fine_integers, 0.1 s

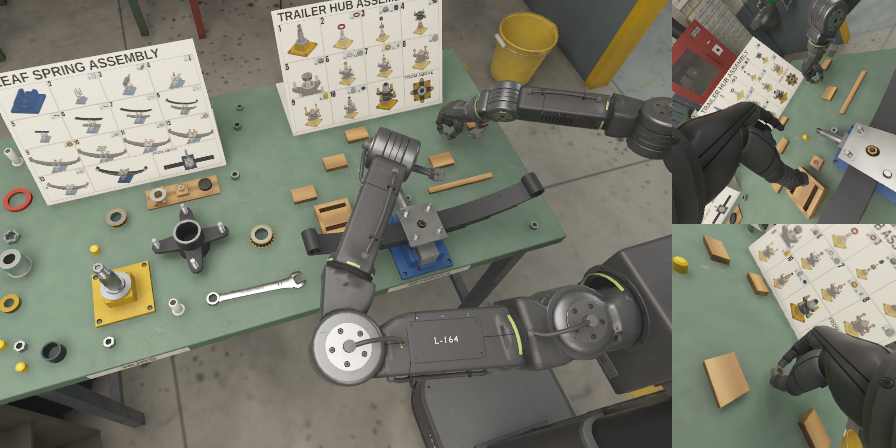R 637 68 49, 0 0 -100, 86 52 0, 5, tips 13 27 105, 13 52 106, 6 38 55, -8 35 50, -18 35 45. L 452 310 233, 0 0 -100, -90 43 0, 45, tips 13 0 104, 13 -79 106, 6 -37 62, -8 -34 55, -18 -33 50. Base. Camera -19 593 988, 45 -17 -88, -30 -95 3
63706,6767,4893,15436,27315,4,537,1270,2703,10470,1276,5245,10560,570,3754,5549,-817,3461,5047,-1782,3458,4535,45234,31043,23331,16784,-26489,17,4504,1282,0,10441,1270,-7875,10553,561,-3654,6200,-797,-3358,5511,-1768,-3319,4969,0,0,0

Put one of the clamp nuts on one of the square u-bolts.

63767,6785,5569,15442,27327,2,0,1349,3433,10290,1369,4529,10370,567,3752,5535,-823,3469,5034,-1747,3463,4526,45232,31052,23327,16786,-26488,16,4476,1278,-7,10442,1274,-7890,10551,561,-3638,6128,-810,-3364,5438,-1751,-3320,4976,-2,-2,1
